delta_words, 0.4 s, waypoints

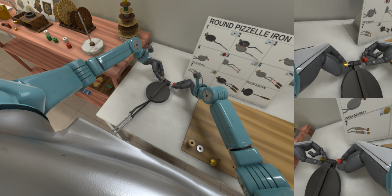R 150 523 387, -80 53 30, 54 41 74, 4, tips 15 34 124, 16 61 125, 7 45 63. L 80 524 443, 41 64 -65, -54 -40 -74, 7, tips 15 -30 124, 16 -60 126, 7 -45 63. Base. Head 26 59. Camera 546, 0 86 51, 100 0 0

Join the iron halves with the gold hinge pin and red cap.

R right 0 close 4t501511497i502490497m500500500 L right 2 near 1 cw 4 close 7t505472489i505526488
